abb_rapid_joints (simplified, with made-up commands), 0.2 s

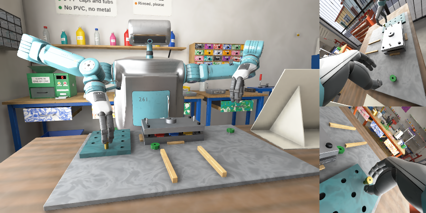R joints 132 51 -125 123 65 -52 68, 514 -191 945, 0 0 -100, 97 25 0, 34, tips 15 22 124, 24 71 126, 6 71 126. L joints 119 84 -88 120 109 -69 -12, 430 306 1035, 0 0 -100, -65 76 0, 41, tips 15 -19 124, 24 -75 125, 7 -75 126. Torso joints 232. Base. Camera 1033 -118 1136, -96 18 -19, 18 98 0
T_ROB_R: MoveAbsJ [131.8,51.1,-124.6,123.2,64.8,-51.9,67.6], v10, fine, tool0;
T_ROB_R: g_MoveTo 34.0;
T_ROB_R: Set_thumb [15.0,22.1,124.2];
T_ROB_R: Set_index [24.2,70.9,125.8];
T_ROB_R: Set_middle [6.5,71.3,125.5];
T_ROB_L: MoveAbsJ [118.9,84.0,-88.1,120.3,109.4,-69.4,-12.1], v10, fine, tool0;
T_ROB_L: g_MoveTo 41.5;
T_ROB_L: Set_thumb [15.4,-18.8,124.3];
T_ROB_L: Set_index [24.3,-75.4,125.4];
T_ROB_L: Set_middle [6.8,-75.2,125.6];
Set_torso [231.8];
Set_base [0.0,0.0,0.0];

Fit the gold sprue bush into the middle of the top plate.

T_ROB_R: MoveAbsJ [131.4,51.0,-124.7,123.2,64.4,-51.8,67.9], v20, fine, tool0;
T_ROB_R: g_MoveTo 33.7;
T_ROB_R: Set_thumb [15.0,22.7,124.1];
T_ROB_R: Set_index [24.9,70.5,126.0];
T_ROB_R: Set_middle [6.4,71.4,125.5];
T_ROB_L: g_MoveTo 41.4;
T_ROB_L: Set_thumb [15.2,-18.7,124.3];
T_ROB_L: Set_index [24.8,-75.9,125.7];
T_ROB_L: Set_middle [6.7,-75.2,125.6];
Set_base [0.1,0.0,0.0];
